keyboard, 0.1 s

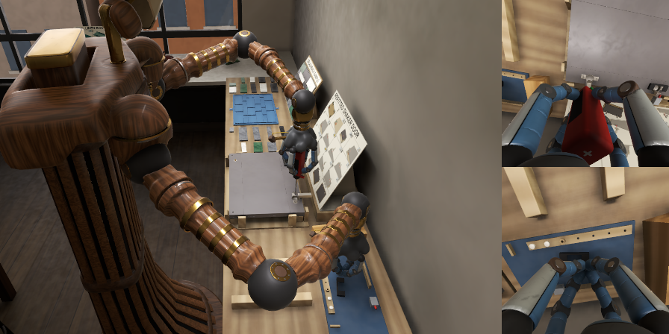R 301 1028 875, 0 100 0, 81 0 59, 5, tips 0 -12 178, 12 -1 178, 1 13 177, -11 0 178. L 177 864 1239, -1 100 1, -84 -1 55, 35, tips 0 30 176, 27 -1 176, -1 -25 176, -28 1 176. Base. Camera 1097, 0 57 82, 100 1 0

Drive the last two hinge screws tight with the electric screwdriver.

R> x5 L> a1 r1 w6 e4 x15
